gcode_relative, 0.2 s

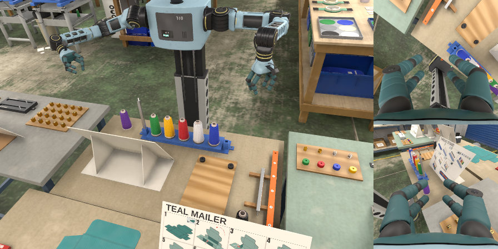R 365 -476 342, 43 81 -40, 88 -47 0, 28, tips 18 -22 131, 19 22 131, -19 22 131, -19 -22 131. L 399 473 353, 0 0 -100, 62 -78 0, 48, tips 19 32 131, 19 -32 131, -19 -32 131, -19 32 131. Base. Camera 1394 501 968, -72 -27 -64, -30 95 -7

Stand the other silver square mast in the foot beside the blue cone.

T1 G91 G1 X-0.2 Y-2.6 Z-1.0 A0.0 B0.0 C0.0 S27.6
T2 G91 G1 X0.0 Y-2.7 Z1.1 A0.1 B0.0 C0.0 S48.0
M100 (base) 0.0 10.5 -1.1
